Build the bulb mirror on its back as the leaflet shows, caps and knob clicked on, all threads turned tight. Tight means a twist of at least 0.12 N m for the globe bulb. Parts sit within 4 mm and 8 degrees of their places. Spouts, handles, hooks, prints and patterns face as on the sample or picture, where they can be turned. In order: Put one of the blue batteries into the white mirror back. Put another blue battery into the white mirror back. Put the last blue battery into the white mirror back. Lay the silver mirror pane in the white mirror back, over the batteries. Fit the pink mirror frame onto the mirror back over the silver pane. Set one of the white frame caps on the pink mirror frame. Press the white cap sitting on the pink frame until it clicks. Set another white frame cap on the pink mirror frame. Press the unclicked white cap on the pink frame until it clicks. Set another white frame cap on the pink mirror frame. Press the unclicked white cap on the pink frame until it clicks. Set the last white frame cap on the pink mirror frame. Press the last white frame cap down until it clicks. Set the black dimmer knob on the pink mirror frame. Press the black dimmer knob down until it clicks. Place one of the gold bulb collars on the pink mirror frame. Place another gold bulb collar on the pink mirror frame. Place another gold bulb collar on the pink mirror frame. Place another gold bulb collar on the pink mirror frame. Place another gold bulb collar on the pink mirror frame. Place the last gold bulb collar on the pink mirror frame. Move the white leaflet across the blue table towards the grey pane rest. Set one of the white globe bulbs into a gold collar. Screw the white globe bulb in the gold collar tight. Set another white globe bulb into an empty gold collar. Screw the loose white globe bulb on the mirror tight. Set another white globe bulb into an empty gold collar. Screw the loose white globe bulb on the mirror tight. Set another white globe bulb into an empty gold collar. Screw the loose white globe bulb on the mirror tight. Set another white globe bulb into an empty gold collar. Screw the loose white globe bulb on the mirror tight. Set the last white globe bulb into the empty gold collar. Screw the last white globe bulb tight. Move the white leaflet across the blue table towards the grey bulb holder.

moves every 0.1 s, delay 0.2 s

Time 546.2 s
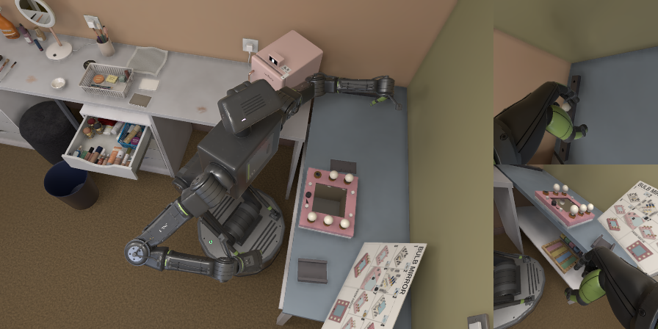C560 R507844340497597526597496523027t515518624i515575626m506543574r490540566l479539559e411798334 L657825525475595518422492437049t516485624i523421625m506421626r490460566l479461559e579797520

L505507545507479492500e505497498
L501509542506482493500e504503495
L498509541506484493500e503503496
L497510537506486494500e502500498
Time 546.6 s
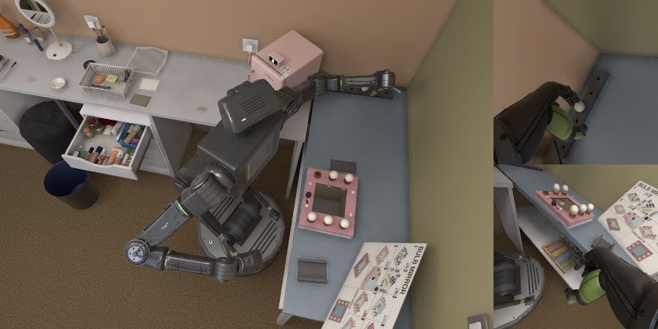C560 R507844341498597526597496523027t515518624i515575626m506543574r490540566l479539559e411798334 L660828545480596517448504415049t516485624i523421625m506421626r490460566l479461559e581795520

L496510532505489495500
L497510521504493497500
L499510510502497498500
L500507502501499499500
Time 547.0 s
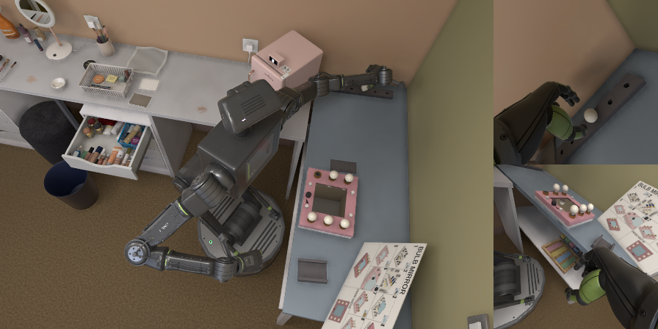C560 R507844341497597526597496523027t515518624i515575626m506543574r490540566l479539559e411798334 L658833562484597520469515406049t516485624i523421625m506421626r490460566l479461559e582795518

L499502500
hold
L500499499
hold
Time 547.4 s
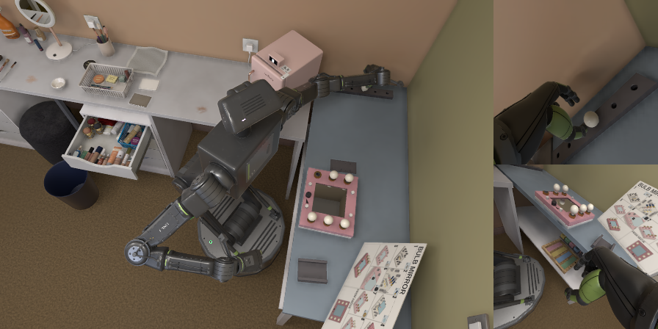C560 R507844341497597526597496523027t515518624i515575626m506543574r490540566l479539559e411798334 L658837565485596522472517406049t516485624i523421625m506421626r490460566l479461559e582796518

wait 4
L500497498
hold
L500498498
hold
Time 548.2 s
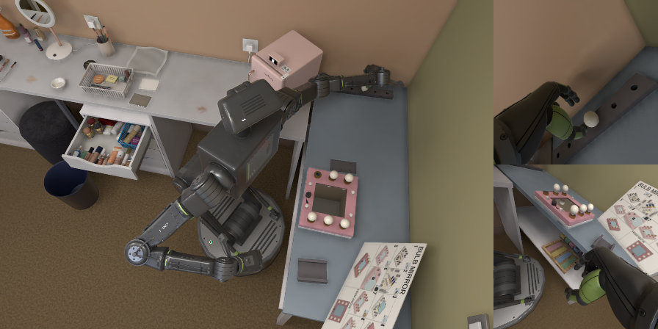C560 R507844341497597526597496523027t515518624i515575626m506543574r490540566l479539559e411798334 L658836565485596522472517406049t516485624i523421625m506421626r490460566l479461559e582796518

hold
L499504499
L499509499
L499513500
L499514499
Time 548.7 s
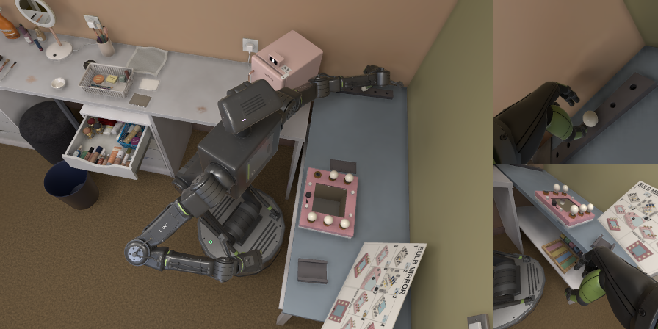C560 R507844341497597526597496523027t515518624i515575626m506543574r490540566l479539559e411798334 L658838565485596522472517406049t516485624i523421625m506421626r490460566l479461559e582796518

L499514499
L500513499
L500511499
L500509499
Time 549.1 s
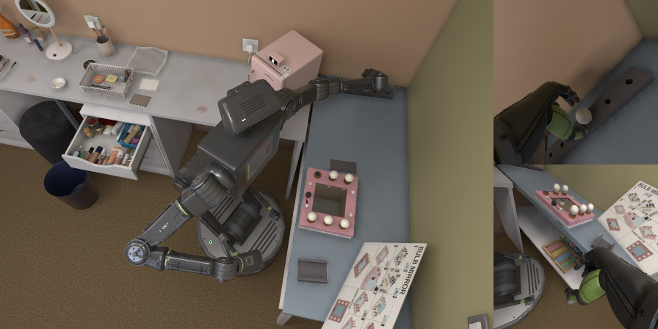C560 R507844341497597526597496523027t515518624i515575626m506543574r490540566l479539559e411798334 L657844565485596522472517406049t516485624i523421625m506421626r490460566l479461559e582799516

L500504499
hold
hold
Lt499494500i500506500m500506499
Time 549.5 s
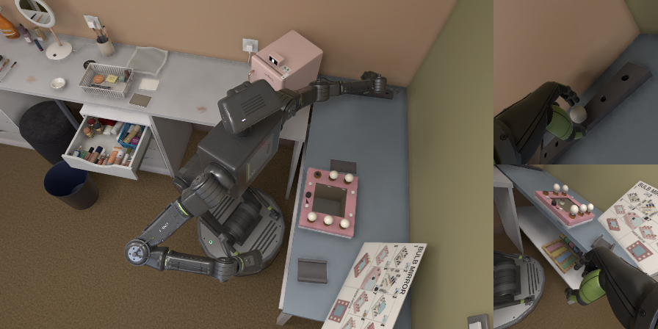C560 R507844341497597526597496523027t515518624i515575626m506543574r490540566l479539559e411798334 L658848565485596522472517406049t516485624i523421625m506421626r490460566l479461559e582800515

Lt499488500i500512500m500513499
Li500512500m500512500
Lt500498500i500501500m500501500
Lt501495499i500499500m500501499r500500498l500500499
Lt501490498i500502499m500503498r500500497l500500497
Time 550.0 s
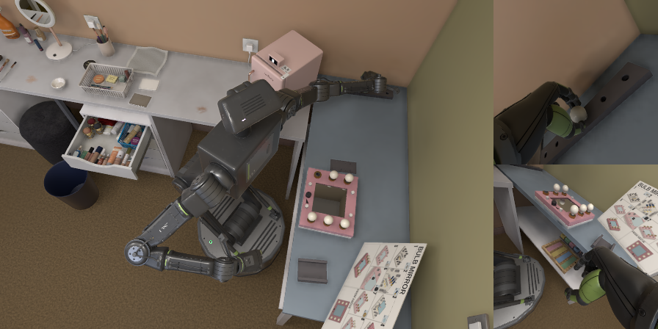C560 R507844341497597526597496523027t515518624i515575626m506543574r490540566l479539559e411798334 L658848565485596522472517406031t515477624i523432625m506431626r490460566l479461559e582800515

Ll501500497
L500498499t500490498i500505499m500507498r500500497
L500496499t500492499r500500497l501499498
L500491499t500494499i499503500m500505499l500500498
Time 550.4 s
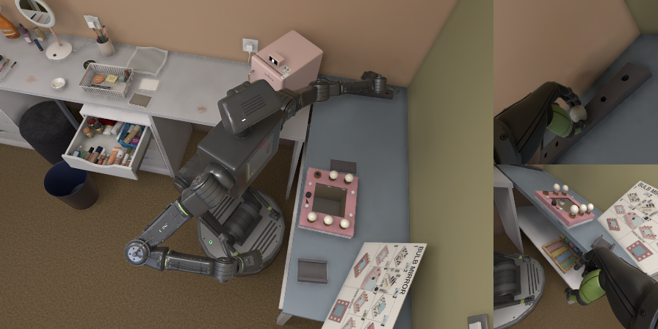C560 R507844341497597526597496523027t515518624i515575626m506543574r490540566l479539559e411798334 L658848565485596522472517406030t515475624i524431625m507430625r490460564l479461557e582800515

L500486499i499502500r500500497l500500498
L501481497l500500498
L503479495r500500497l500499498
L505481492
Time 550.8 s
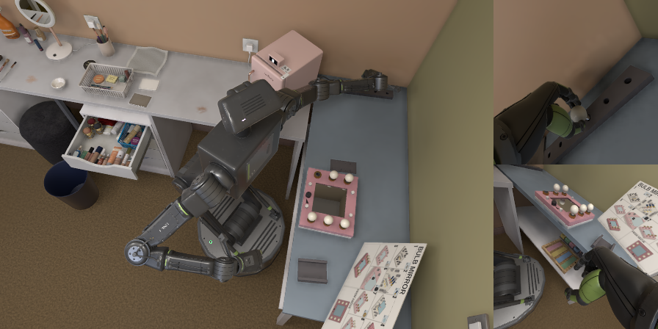C560 R507844341497597526597496523027t515518624i515575626m506543574r490540566l479539559e411798334 L658844565485596522472517406030t515476624i523431625m507430625r491460560l479461554e582799516

L506487491
L504493493r499499499l500499499
hold
hold
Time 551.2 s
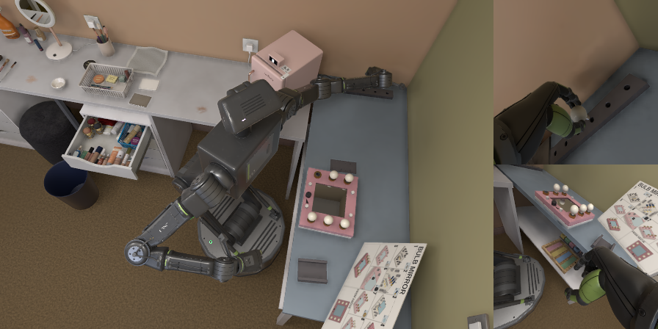C560 R507844341497597526597496523027t515518624i515575626m506543574r490540566l479539559e411798334 L660837562485596522472517406030t515476624i523431625m507430625r491460558l479460552e584797516

Lr500498499
hold
R500495499e500494500 L500494499e500493501
R500486499e500486500 L500485499e500484501
R500479499e500480500 L500477499e500479501
R500476499e500478500 L499474499e500478501
